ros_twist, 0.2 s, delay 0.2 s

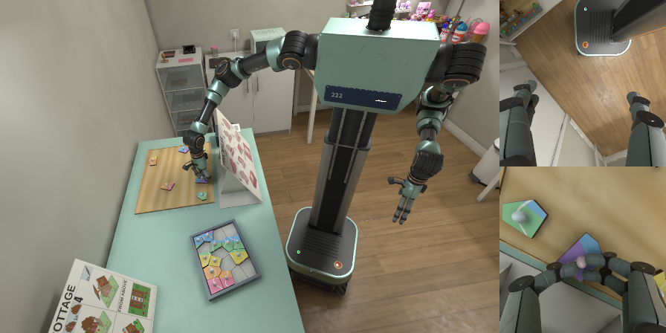R 252 -610 30, 0 -1 -100, -41 -91 0, 5, tips 0 -14 129, 12 11 131, -12 7 130. L 172 242 85, 0 -3 -100, -100 7 0, 126, tips 0 75 145, 12 -74 147, -12 -74 147. Base. Camera 960 -30 930, -66 -30 -69, -37 93 -5

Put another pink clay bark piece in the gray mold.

right_twist: {linear: {x: 0.204, y: 0.054, z: 0.092}, angular: {x: -0.01, y: 0.02, z: 1.19}}
right_gripper: {position: 0.000}
right_thumb: {thumb_x: 0.000, thumb_y: 0.000, thumb_z: 0.000}
right_index: {index_x: 0.000, index_y: 0.000, index_z: 0.000}
right_middle: {middle_x: 0.000, middle_y: 0.000, middle_z: 0.000}
left_twist: {linear: {x: 0.000, y: 0.000, z: 0.000}, angular: {x: 0.00, y: 0.00, z: 0.00}}
left_gripper: {position: 0.126}
left_thumb: {thumb_x: 0.000, thumb_y: 0.000, thumb_z: 0.000}
left_index: {index_x: 0.000, index_y: 0.000, index_z: 0.000}
left_middle: {middle_x: 0.000, middle_y: 0.000, middle_z: 0.000}
cmd_vel: {linear: {x: 0.000, y: 0.000}, angular: {z: 0.00}}
